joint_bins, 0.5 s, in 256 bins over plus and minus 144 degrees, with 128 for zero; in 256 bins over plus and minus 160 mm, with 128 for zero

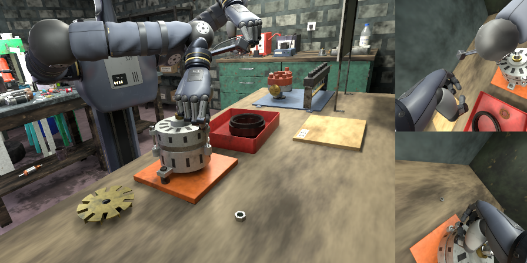R joints 101 6 -97 80 70 -106 119, 583 -18 140, 0 0 -100, 66 -75 0, 6, tips 18 32 106, 18 62 108, 6 44 74, -10 40 66, -21 39 59. L joints 136 51 -113 112 94 -66 46, 515 182 274, 1 0 -100, -97 26 -1, 6, tips 18 -32 106, 18 -62 108, 7 -44 74, -10 -40 66, -21 -39 60. Torso joints 608. Camera 1002 -344 345, -75 55 -37, 62 78 -9

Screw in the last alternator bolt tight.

129 136 128 138 123 140 110 14 128 129 128 128 129 128 128 128 128 128 128 129 128 127 128 128 128 128 128 128 128 128 15 128 128 128 128 128 128 128 128 128 128 128 128 128 128 128 127
